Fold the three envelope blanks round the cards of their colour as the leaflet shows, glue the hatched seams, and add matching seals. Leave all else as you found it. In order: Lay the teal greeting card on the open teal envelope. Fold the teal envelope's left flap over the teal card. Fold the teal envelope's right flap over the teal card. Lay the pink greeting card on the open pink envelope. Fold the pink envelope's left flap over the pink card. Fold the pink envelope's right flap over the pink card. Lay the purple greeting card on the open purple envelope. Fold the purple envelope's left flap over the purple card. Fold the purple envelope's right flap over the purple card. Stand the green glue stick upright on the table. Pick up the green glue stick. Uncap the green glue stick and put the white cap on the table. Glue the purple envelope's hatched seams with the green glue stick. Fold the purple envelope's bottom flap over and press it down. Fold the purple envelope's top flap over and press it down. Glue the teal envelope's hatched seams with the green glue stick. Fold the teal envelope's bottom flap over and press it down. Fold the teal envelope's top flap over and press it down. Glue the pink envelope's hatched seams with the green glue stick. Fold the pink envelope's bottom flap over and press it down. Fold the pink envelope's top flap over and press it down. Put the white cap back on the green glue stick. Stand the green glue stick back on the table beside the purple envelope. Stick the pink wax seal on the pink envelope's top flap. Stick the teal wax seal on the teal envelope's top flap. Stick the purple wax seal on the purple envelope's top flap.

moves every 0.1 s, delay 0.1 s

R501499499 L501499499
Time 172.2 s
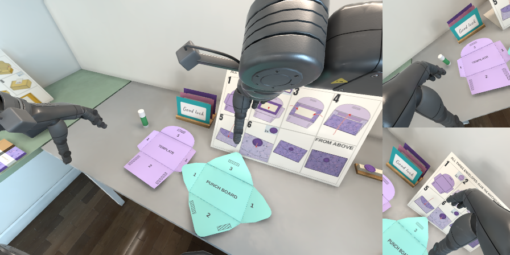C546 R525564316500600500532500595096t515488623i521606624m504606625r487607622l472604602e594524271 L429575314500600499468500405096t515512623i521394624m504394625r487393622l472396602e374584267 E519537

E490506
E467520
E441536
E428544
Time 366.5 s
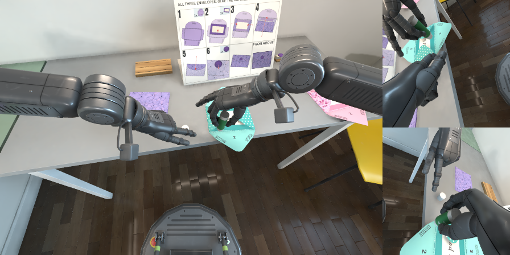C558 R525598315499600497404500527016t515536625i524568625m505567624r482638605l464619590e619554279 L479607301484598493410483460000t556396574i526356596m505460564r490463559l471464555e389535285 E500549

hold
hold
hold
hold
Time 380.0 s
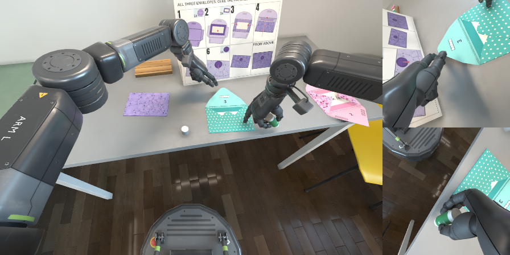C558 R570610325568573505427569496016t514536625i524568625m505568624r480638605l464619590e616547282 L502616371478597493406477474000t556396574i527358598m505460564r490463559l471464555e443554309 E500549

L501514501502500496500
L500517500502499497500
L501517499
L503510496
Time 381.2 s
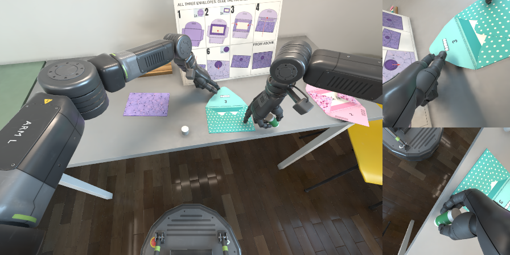C558 R570610325568573505427569496016t514536625i524568625m505568624r481638605l464619590e616547282 L506623368482598495406481472000t556396574i525359599m505460564r490463559l471464555e442559308 E500549

L501477489e491484501
L503475482e486480500
L504475474
L506482465
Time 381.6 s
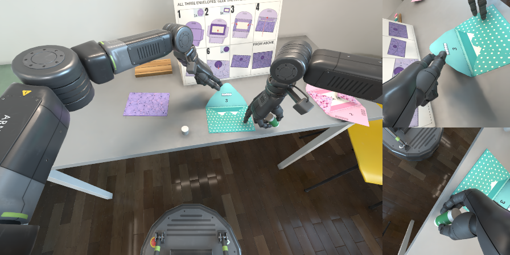C558 R570609325568573506427568496016t514536625i524568625m505568624r481638605l464619590e616547282 L508613363482598496406482472000t556396574i526359598m505460564r490463559l471464555e437552308 E500549

L507492459
L507506459e486493497
L505516461e489498498
L503522469e493505499
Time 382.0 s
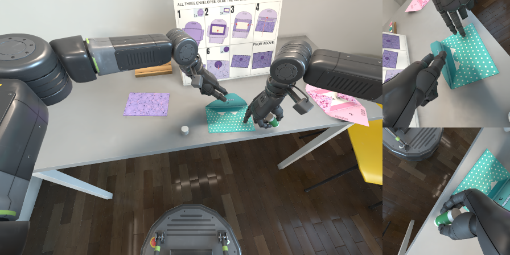C558 R570610325568573505427569496016t514536625i524568625m505568624r481638605l464619590e616547282 L511613346482598496406481472000t556396574i527358598m505460564r490463559l471464555e429547307 E500549

L501526477e497510500
Rt503520493 L500523487
L499517493
Rr501501500 L499510497
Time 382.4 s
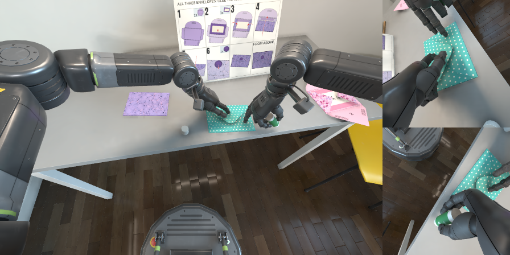C558 R570609325568573505427569496016t514536625i524568625m505568624r481638605l464619590e616547282 L511623338482598495406481472000t556396574i527358598m505460564r490463559l471464555e427550307 E500549

Rr501500500 L499505499
L499504499
hold
hold
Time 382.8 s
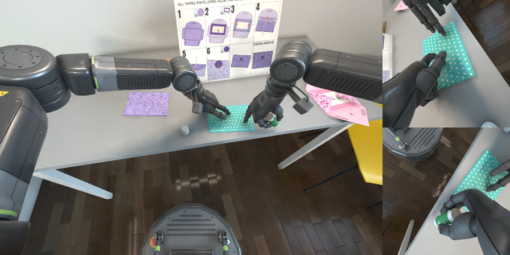C558 R570609325568573506427569496016t514536625i524568625m505568624r481637605l464619590e616547282 L512624338484599496405483472000t556396574i527357596m505460564r490463559l471464555e427551307 E500549

hold
hold
hold
L500502499i500501501
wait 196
R496482498499501500500e497490502 L495482494
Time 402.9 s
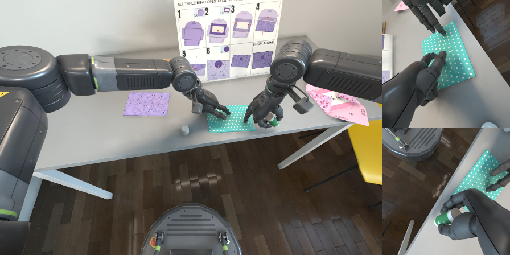C558 R570609325568573506427569496016t514536625i524568625m505568624r481637605l464619590e616547282 L512624338484599496405483472000t556396574i527356596m505460564r490463559l471464555e426552307 E500549

R490466497499502503500e499484500 L489464488499499502500
R479468496501504509500t503520493e500488499 L478465477500497501500
R471485493501506513500 L467481465500496501500
R467494493501507515500 L462489460500496500500
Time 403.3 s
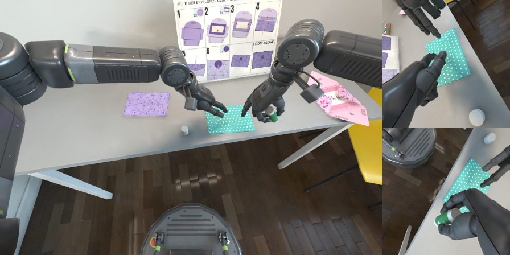C558 R563600323561579503421561499016t514536625i524568625m505568624r482638605l464619590e616543282 L505614330483598495406482470000t556396574i527357597m505460564r490463559l471464555e419544305 E500549

R467497493501507515500t502520493 L462491460500496500500e461487480
R468497493501507515500 L463491461499495500500e461487477
R468497493501507516500 L463490460499495500500
R469497493501507516500 L463491460500496500500
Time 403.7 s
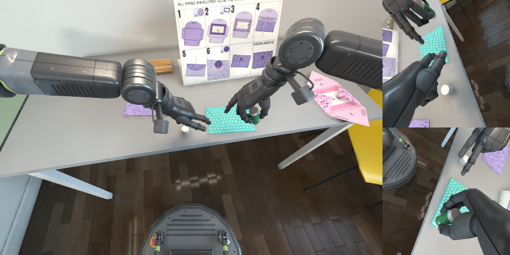C558 R549599321542591499410542509016t514536625i524568625m505568624r482638605l464619590e616545282 L489610314484599494408483463000t556396574i527358597m505460564r490463559l471464555e402539296 E500549

R469497493501507516500 L465492463500496501500
R468497493502507516500 L478494476
R469498493502507516500e502506498 L492498492499499500500
R470498493501507516500
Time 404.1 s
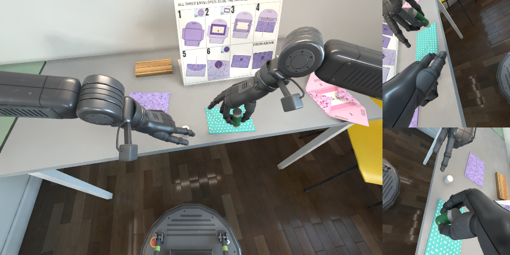C558 R534598318520598498404520519016t514536625i524568625m505568624r482638605l464619590e617548282 L478607302484599494410483459000t556396574i527358597m505460564r490463559l471464555e388538285 E500549

R472498494501507515500
R482498495501504510500
R493499497
hold
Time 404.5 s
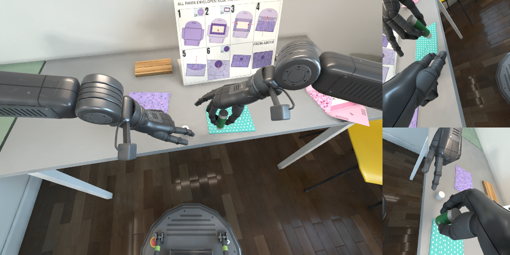C558 R524598316502600498404503527016t514536625i524568625m505568624r482638605l464619590e618551281 L477607302484599493410483459000t556396574i527358597m505460564r490463559l471464555e387538284 E500549

L500499499
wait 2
R501499499
R501500499
R501500499
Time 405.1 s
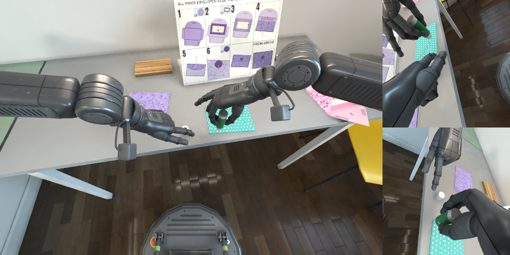C558 R524598316502600498404502527016t514536625i524568625m505568624r482638605l464619590e618551281 L478607302484599493410483459000t556396574i527358597m505460564r490463559l471464555e387538284 E500549

hold
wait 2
B500498500
B500493501
B501486503
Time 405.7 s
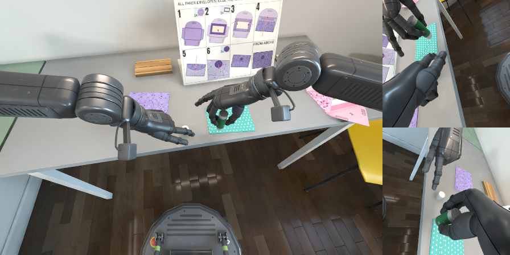C558 R524598316502600498404503527016t514536625i524568625m505568624r482638605l464619590e618551280 L478607302484599493410483459000t556396574i527358597m505460564r490463559l471464555e388538284 E500549

B502478505
B502470506
B503462508
B503457509
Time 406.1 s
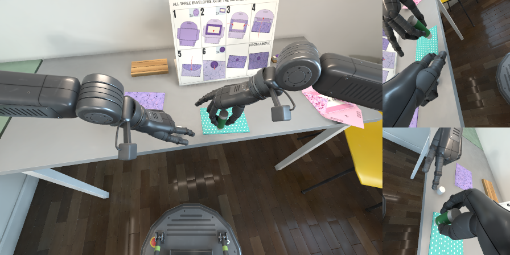C558 R525598316502600498404503527016t514536625i524568625m505568624r482638605l464619590e619551280 L478607302485599493410483459000t556396574i527358597m505460564r490463559l471464555e388538285 E500549

B504451510
B504445511
B505440513
B505438513
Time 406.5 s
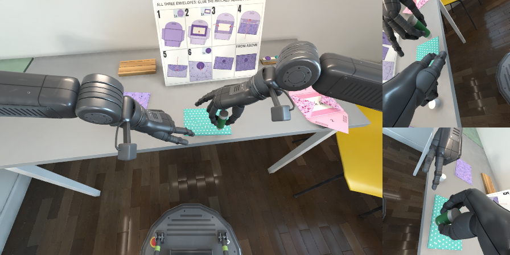C558 R525598316502600498404503527016t514536625i524568625m505568624r482638605l464619590e619551281 L478607302485599493410483459000t556396574i527358597m505460564r490463559l471464555e388538285 E500549

B505435513
B505431514
B505431514
B505431514
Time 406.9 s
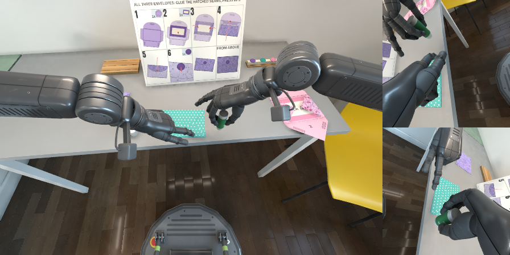C558 R524598316502600498404503527016t514536625i524568625m505568624r482638605l464619590e618551280 L478607302484599493410483459000t556396574i527358597m505460564r490463559l471464555e388538285 E500549

B506430515
B506432514
B505434513
B504437513
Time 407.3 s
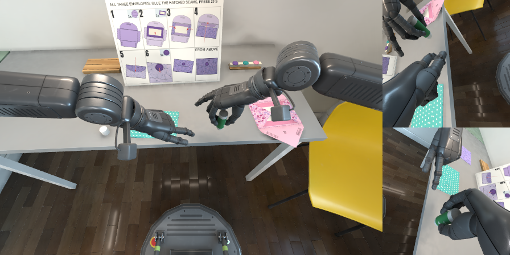C558 R524598316502600498404502527016t514536625i524568625m505568624r482638605l464619590e618551281 L477607302484599493410483459000t556396574i527358597m505460564r490463559l471464555e387538285 E500549

B504440513
B504445511
B504451510
B504456509
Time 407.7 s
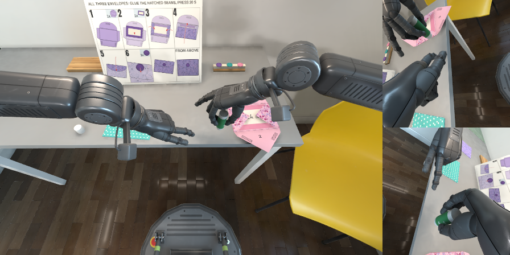C558 R524598316502600498404502527016t514536625i524568625m505568624r482638605l464619590e617551281 L477607302484598494410483459000t556396574i527358597m505460564r490463559l471464555e387538285 E500549

B503462508
B502470506
B501477505
B501484503
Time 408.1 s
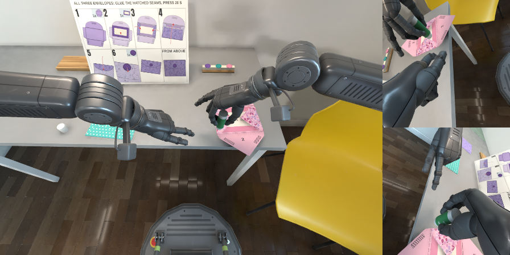C558 R524598316502600498404502527016t514536625i524568625m505568624r482638605l464619590e617551280 L477607302484598493410483459000t556396574i527358597m505460564r490463559l471464555e386538284 E500549

B501492502
hold
hold
hold
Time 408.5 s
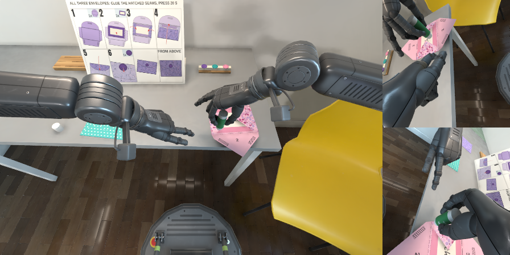C558 R524598316502600498404502527016t514536625i524568625m505568624r482638605l464619590e617551281 L477607302484599493410483459000t556396574i527358597m505460564r490463559l471464555e386538284 E500549

hold
R501501499
R503510496
R506521493500501500500
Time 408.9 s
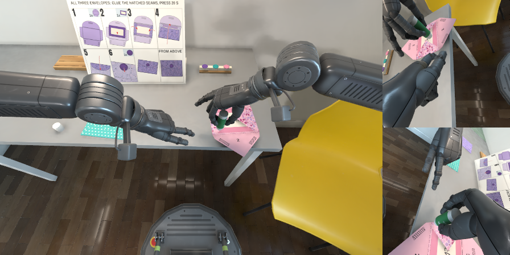C558 R524598316502600498404502527016t514536625i524568625m505568624r482638605l464619590e618551280 L478607302484599493410483459000t556396574i527358597m505460564r490463559l471464555e387538285 E500549

R507526492
R507525492500501499500
R504520495
R501514498
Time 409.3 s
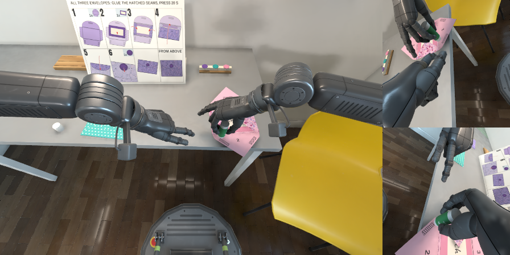C558 R527609313502600498404503528016t514536625i524568625m505568624r482638605l464619590e620556277 L478607302484599493410483459000t556396574i527358597m505460564r490463559l471464555e387538285 E500549

R500507499
R501502498500500500500
R504499496
R507498493
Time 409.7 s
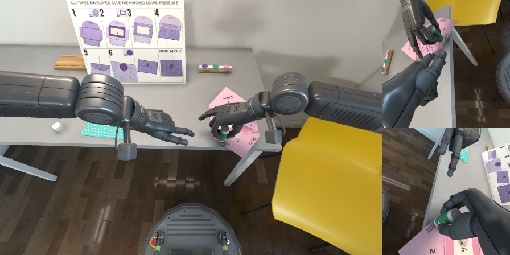C558 R528613312503600498404503528016t514536625i524568625m505568624r482638605l464619590e621558277 L478607302484599493410483459000t556396574i527358597m505460564r490463559l471464555e387538284 E500549

R509498491
R510498490
R509498490
R508498492
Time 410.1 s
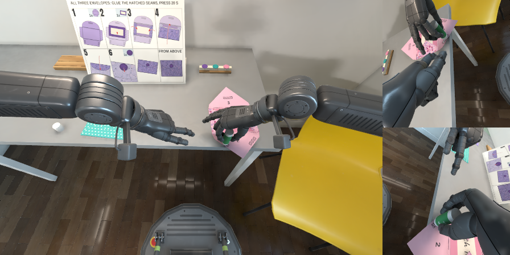C558 R531613309503600498404503528016t514536625i524568625m505568624r482638605l464619590e624557272 L478607302484599493410483459000t556396574i527358597m505460564r490463559l471464555e387538285 E500549

R505499495
R502498498
R500493499
R503489499
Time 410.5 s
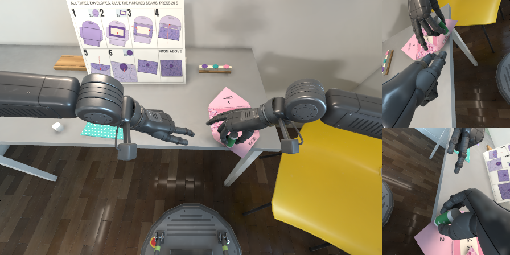C558 R534612307503600497404503528016t514536625i524568625m505568624r482638605l464619590e625557270 L477607302484599493410483459000t556396574i527358597m505460564r490463559l471464555e387538285 E500549

R518491501
R535496503
R544499503e517493466
R542500503
